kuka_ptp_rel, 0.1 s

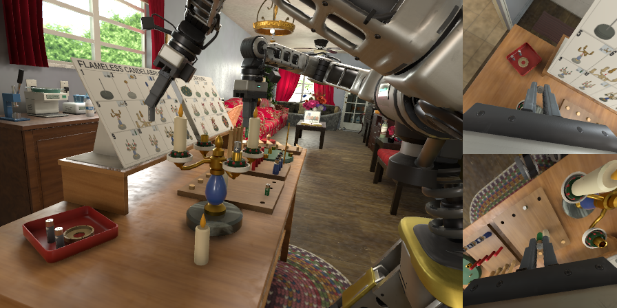R joints 107 48 -94 106 -76 96 -107, 422 -199 241, -1 0 -100, 26 97 0, 13. L joints 121 10 -112 77 -86 79 83, 570 58 299, 47 17 -87, 34 -94 0, 13. Torso joints 381. Base. Camera 185 566 340, 34 -91 -24, -93 -36 7

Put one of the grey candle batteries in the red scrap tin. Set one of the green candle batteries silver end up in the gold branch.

R: PTP_REL {A1 0.00, A2 -4.38, A3 0.60, A4 -4.60, A5 0.37, A6 0.58, A7 -0.07}
R: GRIP(0.0)
L: PTP_REL {A1 -1.11, A2 2.20, A3 -0.90, A4 0.31, A5 -1.26, A6 -1.52, A7 -1.36}
L: GRIP(0.0)
